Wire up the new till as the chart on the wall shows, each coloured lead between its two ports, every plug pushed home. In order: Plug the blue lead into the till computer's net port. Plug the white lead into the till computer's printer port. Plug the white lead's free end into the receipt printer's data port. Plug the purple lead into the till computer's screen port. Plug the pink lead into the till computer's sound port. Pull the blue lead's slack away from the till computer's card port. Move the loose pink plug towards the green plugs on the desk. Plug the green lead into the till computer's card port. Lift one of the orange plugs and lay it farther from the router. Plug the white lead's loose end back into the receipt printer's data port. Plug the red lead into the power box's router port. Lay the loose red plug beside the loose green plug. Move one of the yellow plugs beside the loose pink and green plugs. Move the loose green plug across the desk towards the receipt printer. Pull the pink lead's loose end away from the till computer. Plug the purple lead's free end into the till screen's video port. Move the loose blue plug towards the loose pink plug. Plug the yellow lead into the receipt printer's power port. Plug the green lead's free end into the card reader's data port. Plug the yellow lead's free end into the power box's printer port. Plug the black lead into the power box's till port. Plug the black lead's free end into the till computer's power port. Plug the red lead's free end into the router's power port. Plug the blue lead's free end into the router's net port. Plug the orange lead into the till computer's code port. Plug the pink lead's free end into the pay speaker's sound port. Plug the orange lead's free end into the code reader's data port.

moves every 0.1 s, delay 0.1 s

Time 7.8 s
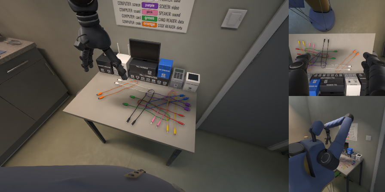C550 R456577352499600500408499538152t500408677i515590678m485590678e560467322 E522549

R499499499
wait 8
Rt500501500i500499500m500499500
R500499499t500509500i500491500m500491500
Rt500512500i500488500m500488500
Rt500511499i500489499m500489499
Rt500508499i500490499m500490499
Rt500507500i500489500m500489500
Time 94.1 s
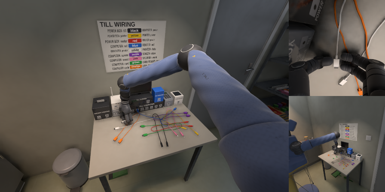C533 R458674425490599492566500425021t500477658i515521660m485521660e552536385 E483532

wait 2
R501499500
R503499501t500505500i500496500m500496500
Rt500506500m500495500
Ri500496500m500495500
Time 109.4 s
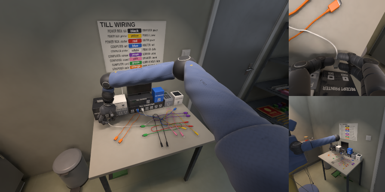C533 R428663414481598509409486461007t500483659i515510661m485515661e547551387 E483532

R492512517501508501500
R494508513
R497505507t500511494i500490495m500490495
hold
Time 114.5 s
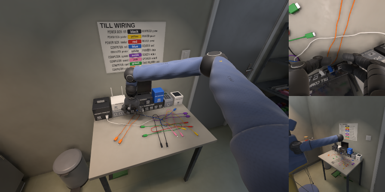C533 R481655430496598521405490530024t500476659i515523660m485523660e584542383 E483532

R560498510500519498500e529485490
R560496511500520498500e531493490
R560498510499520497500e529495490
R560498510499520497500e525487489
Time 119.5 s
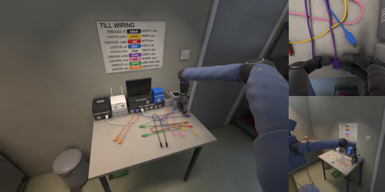C533 R586675457510599497492504600024t500476659i515523660m485523660e620547368 E483532

hold
hold
R500498499501500500500
Rt500504500i500496500m500496500
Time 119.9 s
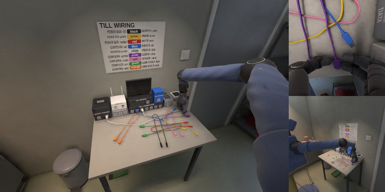C533 R586675459512599500492501600024t500476659i515523660m485523660e621547368 E483532

Rt500505500i500495500m500495500
Rt500501500m500499500
Rt500499500i500495500m500501500
Ri500495500
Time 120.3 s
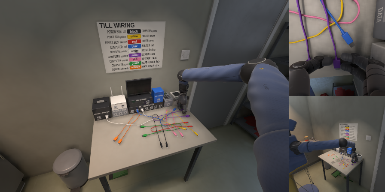C533 R586675459512599501492500600019t500478659i515518660m485521661e621547368 E483532

hold
Ri500495501
Ri500495501
Ri500495500
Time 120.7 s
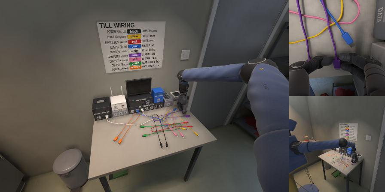C533 R586675459512599501492500600018t500477659i515513660m485522660e621547368 E483532

Rt500501500i500498500m500499500
Rt500503499i500499499m500497499
Rt500505498i500498498m500496498
Rt500506497i500497498m500495498
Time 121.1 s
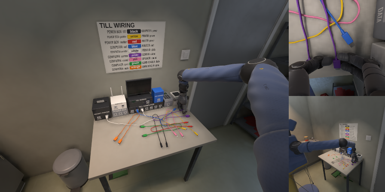C533 R586675459512599501492500600015t500478659i515509660m485521660e621547368 E483532

Rm500495498
Rt500505498
hold
Ri500497499
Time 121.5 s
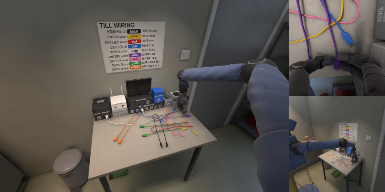C533 R586675459512599501492500600012t500480658i515509660m485521660e621547368 E483532

Rt500506498i500495498m500494498
R499495499t500510495i500492496m500490496
R499491498t500514493i500489494m500487495e496497502
R496484497500498500500
R490478495500496500500t500514492i500488493m500489495
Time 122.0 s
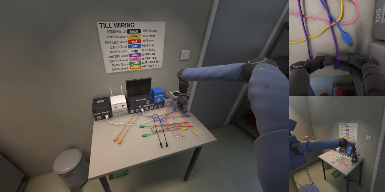C533 R586673459512599501492500600010t500481658i515509660m485518659e621545367 E483532

R479473491501491500500t500515492i500487493m500488495
R469474487502484499500
R459480485502476500500e496486500
R450488483502468500500e494487501
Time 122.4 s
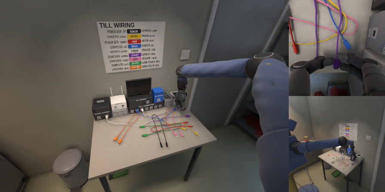C533 R577663455512599505475498597010t500482659i515509661m485518660e622538366 E483532

R445493482503463501500e494491502
R443497482503461502500e495495502
R443498482503459503500e495496502
R443499481503458504500e496499502
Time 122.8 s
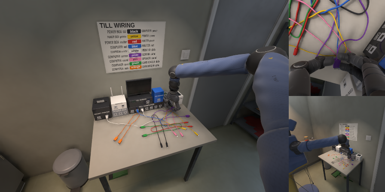C533 R553661449506599514428494569009t500482659i515509661m485518660e620534366 E483532

R444498482503460504500e494499503
R444498482502460504500e491500505
R444499483501460505500e487500507
R448500485500462505500e485501508
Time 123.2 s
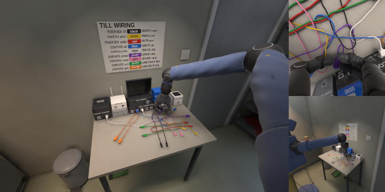C533 R529661442492598517402489517009t500482659i515509661m485518660e615532369 E483532

R455504493500469504500e482504510
R466508502500478503500e480507511
R477511510500487503500e481510511
R488512513500494502500
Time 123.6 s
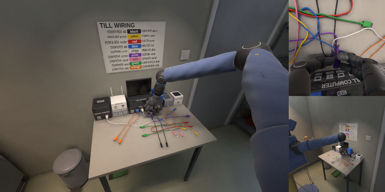C533 R512664441482598512404485476009t500482659i515509661m485518660e607533373 E483532

R494508512
R497505507
hold
hold
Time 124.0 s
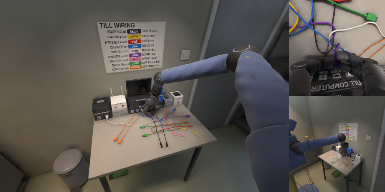C533 R510668445480597511405484474009t500482659i515509661m485518660e604536375 E483532

hold
hold
hold
hold
hold
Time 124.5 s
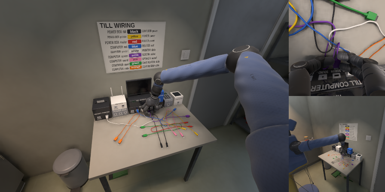C533 R510668445480597511405484474009t500482659i515509661m485518660e604536375 E483532

R500499499
hold
hold
hold
R499499501
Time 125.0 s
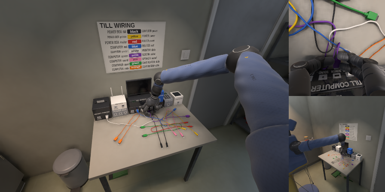C533 R510668445480597511405484474009t500482659i515509661m485518660e604536375 E483532

R497499503501500500500
R496498507502499499500
R495498509503499499500
R494498510
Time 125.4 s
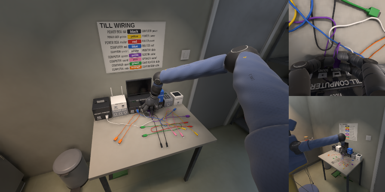C533 R508668448481597513405485473009t500482659i515509661m485518660e602536376 E483532

R495498509502500500500
R497498507
R498499505
R498499503
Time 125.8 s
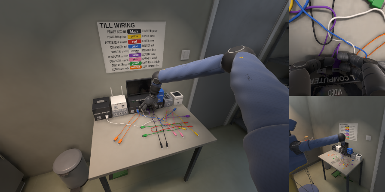C533 R507668452481597515405485472010t500482659i515509661m485518660e600537376 E483532

R499498502
Rt500515491i500486492m500487494
hold
hold
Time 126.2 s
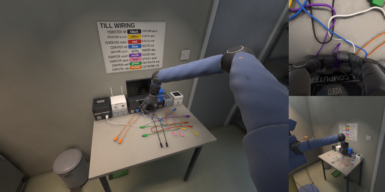C533 R507668452481597515405485472009t500482659i515509661m485518660e600537377 E483532

R498498504
R497498507e491500503
R497498509
R497498510
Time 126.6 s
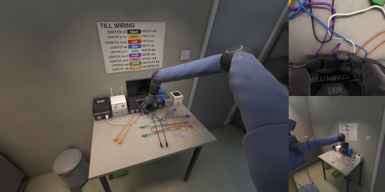C533 R506668454481597515405485472009t500482659i515509661m485518660e598536378 E483532

hold
R498498506
hold
hold
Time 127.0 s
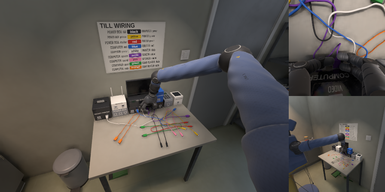C533 R506668455481597514405485472009t500482659i515509661m485518660e597536378 E483532

R499499502t500514492i500488493m500489495
R500499498t500506496i500498496m500495497
R501499498t500497499i500510498m500503499
Rt500493500i500514499m500505500
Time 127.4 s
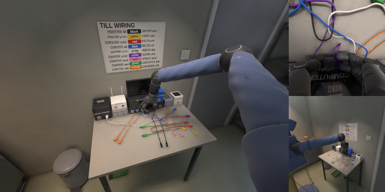C533 R507668454481597515405485472011t500482658i515511660m485519659e598536377 E483532

R500496497t500492500i500515500m500506500
R500493495i500508501m500505501
R502488491t500499500m500502500
R503485486500499500500t500501500i500499500m500499500
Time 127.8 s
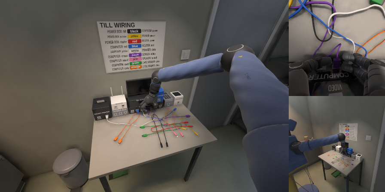C533 R507666452481597515405486472028t500474658i515524660m485524660e600535376 E483532

R506482480500495500500
R510481476500490499500t500503500i500496500m500496500e523502491
R515482474500481499500t500504499i500498499m500498499
R518484474500471499500t500503500i500497500m500497500
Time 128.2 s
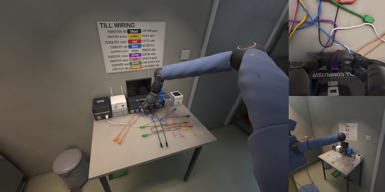C533 R511659443480597513410487458022t500477658i515522660m485521660e610533372 E483532

R519487475501463499500t500501499i500498499
R519490477501458499500t500505498i500494498m500495499e511486491
R521493477501455499500t500501500i500499500m500499500e508485492
R520495477501455499500t500505498i500495498m500495498e502486495
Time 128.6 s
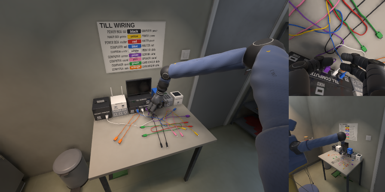C533 R520655433477597502449489415014t500481657i515518659m485518659e616527367 E483532

R520497477501456499500t500499501i500500501m500499500e501488496
R520497478501456500500t500499502i500501501m500501501e497485497
R520497478501457500500
R519497478502457500500e502497498
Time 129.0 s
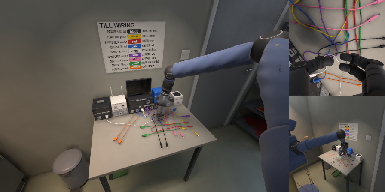C533 R528655423480598490510492401015t500480658i515518659m485518660e617520364 E483532

R518497478502457500500e511516499
R519498478501458501500e515529500
R519498478501457501500e512522499
R519498477501456501500e504505499
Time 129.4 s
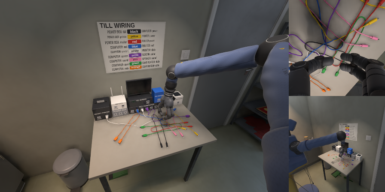C533 R537654414487598483566496425016t500480659i515518660m485519660e624527362 E483532

R518497477500456501500e502500499
R518496477500456501500e503502499
R520497475500455501500
R521497476500456502500
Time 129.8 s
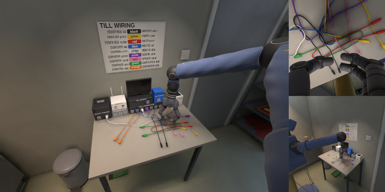C533 R545654405498598480598498481016t500480659i515518660m485519660e626526360 E483532

R520496477499461502500
R518497478499467501500
R513496483499476500500e502492496
R508498489500486500500e499494498
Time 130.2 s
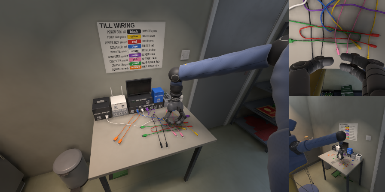C533 R553653396505598480596501529016t500480659i515518660m485519660e629522358 E483532

R503498495500493500500e499499500
hold
hold
R499498498
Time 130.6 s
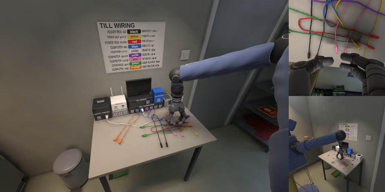C533 R554653395507598480594501535016t500480659i515518660m485519660e629522357 E483532

R499498498
hold
hold
R499506498501498500500
R499514498502495501500
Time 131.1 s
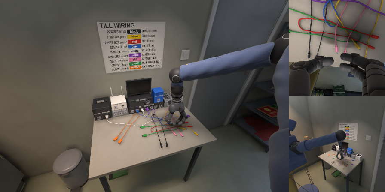C533 R554653395507598480594501535016t500480659i515518660m485519660e629522357 E483532

R498526497504492501500
R497534497506490502500e506523503
R498535496505491502500e508531503
R499528497504494502500e508526501
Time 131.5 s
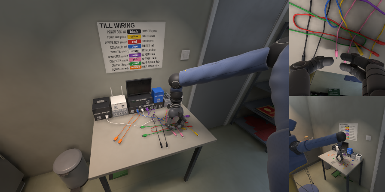C533 R553665394507599486589500546016t500480659i515518660m485519660e630530359 E483532

R499521498e503518502
R497515497
R494509497e500513503
R492504497e499512503
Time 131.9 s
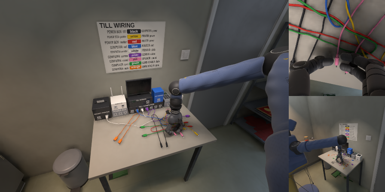C533 R552674394507599489587500549016t500480659i515518660m485519660e630536360 E483532

R493502497e501513502
R494500498e502512501
R497500498
hold
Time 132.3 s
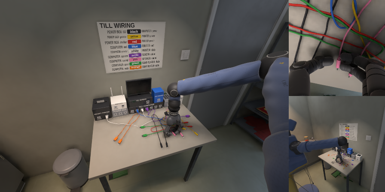C533 R550675393506599489587500549016t500480659i515518660m485519660e630539361 E483532

hold
Rt500505500i500496501m500495501
hold
Rt500505500i500495500m500495500
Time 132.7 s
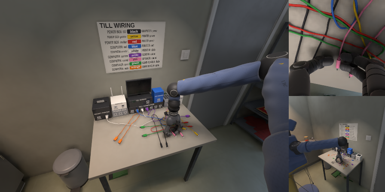C533 R550675393506599489587500549012t500482659i515517660m485517660e630539361 E483532

Rt500504500i500495500m500494499
Rt500503500i500495500m500494499
Rt500498500i500499500m500499500
Rt500502498i500498499m500498499
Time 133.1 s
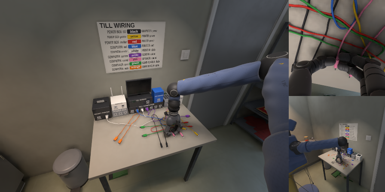C533 R550675393506599489587500549004t500486660i515513660m485512661e630539361 E483532

Rt500504497i500497498m500497498
hold
hold
Rt500504498
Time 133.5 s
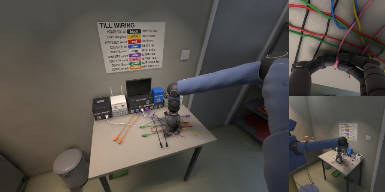C533 R550675393506599489587500549004t500486658i515512660m485512660e630539361 E483532

R499497499i500497499m500496498
R499494499t500505498i500496499
R498489500500501500500t500505497i500496498
R497482503500504500500t500506497m500495497
R494476509500510499500i500495497m500494497
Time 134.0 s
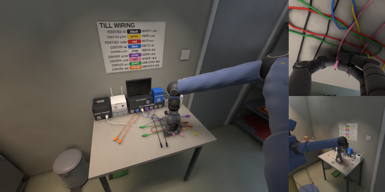C533 R549671394506599489588500547004t500486659i515512660m485512660e631538360 E483532

R490474515500518499500
R487476519500528498500t500507496
R486482521500535498500e490497506
R486489521500540498500t500508495i500494497m500493496
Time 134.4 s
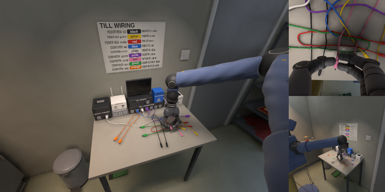C533 R545662402503599487599498511003t500486659i515512660m485512660e628535362 E483532

R486494521500544498500
R487498520499546498500
R487499519499545498500t500509495i500493497m500492496e496511505
R487499519499545498500e497509504
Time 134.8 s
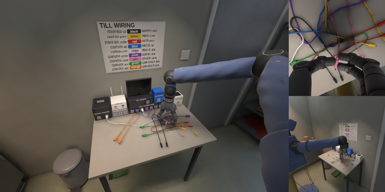C533 R539661411497599486586495449003t500486659i515511660m485512660e625539364 E483532

R487498519499546499500t500510494i500492496m500491495e498511503
R488499519499546499500
R488499518499545499500t500512493m500490494
R488498519499545499500
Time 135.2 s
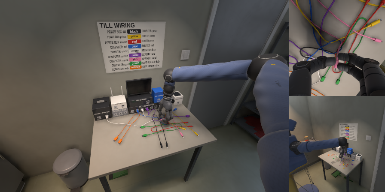C533 R534661419490599488536492407003t500486659i515511660m485512660e624543365 E483532

R487499519499546500500i500491495m500489494e501513501
R487499518499545501500t500513492e502512500
R487498518499545501500e500514501
R487498518499545501500t500514491i500490494m500488493e500512501
